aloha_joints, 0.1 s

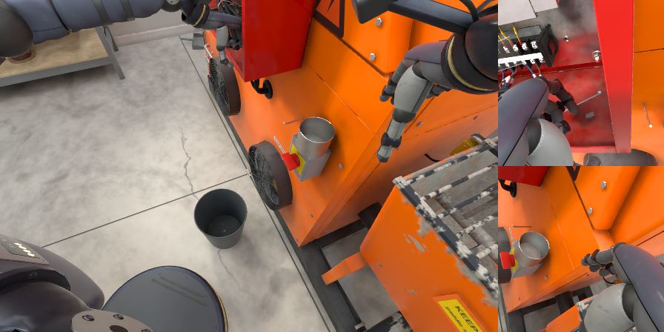R joints 11 104 12 116 96 -72 29, 447 -401 1171, 0 0 -100, 100 0 0, 96, tips 15 -12 123, 21 106 124, 4 106 125, -13 107 122, -28 104 102. L joints 89 10 -88 52 -84 43 -157, 713 -68 1031, -8 -41 -91, -91 40 -10, 37, tips 16 -9 118, 16 -80 114, 6 -43 74, -10 -40 66, -22 -39 60. Torso joints 693. Camera 155 -305 1406, 53 19 -83, 37 -93 2
[1.558, 0.170, -1.543, 0.915, -1.464, 0.751, -2.747, 0.39, 0.016, -0.009, 0.118, 0.016, -0.080, 0.114, 0.006, -0.043, 0.074, -0.010, -0.040, 0.066, -0.022, -0.039, 0.060, 0.198, 1.814, 0.218, 2.021, 1.670, -1.260, 0.514, 1.00, 0.015, -0.012, 0.123, 0.021, 0.106, 0.124, 0.004, 0.106, 0.125, -0.013, 0.107, 0.122, -0.028, 0.104, 0.102, 0.693]

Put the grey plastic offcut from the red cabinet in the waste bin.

[1.562, 0.152, -1.548, 0.890, -1.468, 0.760, -2.743, 0.26, 0.017, -0.020, 0.107, 0.017, -0.070, 0.108, 0.006, -0.044, 0.073, -0.010, -0.040, 0.066, -0.022, -0.039, 0.060, 0.199, 1.814, 0.217, 2.021, 1.670, -1.261, 0.514, 1.00, 0.015, -0.012, 0.123, 0.021, 0.106, 0.124, 0.004, 0.106, 0.125, -0.013, 0.107, 0.122, -0.028, 0.104, 0.102, 0.692]
